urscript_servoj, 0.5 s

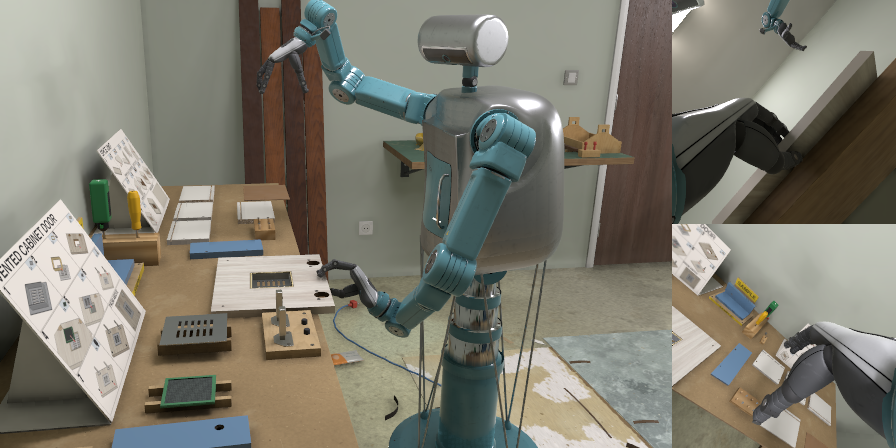R joints 108 42 -51 97 73 -112 45, 502 -242 448, 0 0 -100, 100 0 0, 96, tips 15 -12 123, 21 106 124, 4 106 125. L joints 35 18 -102 67 -97 -101 121, 437 80 13, 100 -3 0, 1 18 -98, 22, tips 19 -28 124, 21 -67 125, 3 -64 125. Torso joints 321. Base. Camera 636 1526 602, -15 -94 -29, -99 15 1
servoj([1.8849, 0.7270, -0.8981, 1.6896, 1.2659, -1.9540, 0.7922]) # right
rq_move(0) # right
set_thumb([0.015, -0.012, 0.123]) # right
set_index([0.021, 0.106, 0.124]) # right
set_middle([0.004, 0.106, 0.125]) # right
servoj([0.6023, 0.3095, -1.7824, 1.1691, -1.6924, -1.7633, 2.1113]) # left
rq_move(196) # left
set_thumb([0.019, -0.028, 0.124]) # left
set_index([0.021, -0.067, 0.125]) # left
set_middle([0.003, -0.064, 0.125]) # left
set_torso([0.321])
set_base([0.000, 0.000, 0.0000])

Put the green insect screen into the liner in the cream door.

servoj([1.8863, 0.7262, -0.8979, 1.6881, 1.2659, -1.9547, 0.7915]) # right
servoj([0.6029, 0.5305, -1.7501, 1.7553, -1.5599, -1.5884, 1.7852]) # left
rq_move(28) # left
set_thumb([0.015, 0.005, 0.125]) # left
set_index([0.022, -0.100, 0.126]) # left
set_middle([0.004, -0.099, 0.126]) # left
